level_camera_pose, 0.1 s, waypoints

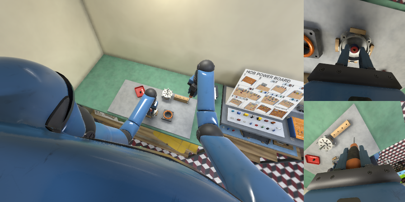R 261 671 440, 0 100 -1, 71 0 -71, 30. L -8 870 417, 0 100 0, -94 0 33, 30. Base. Head 25 60. Camera 912, 0 87 49, 100 0 0
R565668360500600499571500429030 L498718354500600500406500533030 B500500500 E500500

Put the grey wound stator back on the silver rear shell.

R565668360501600500571499429025 L501710353500600500406500533031 E499500
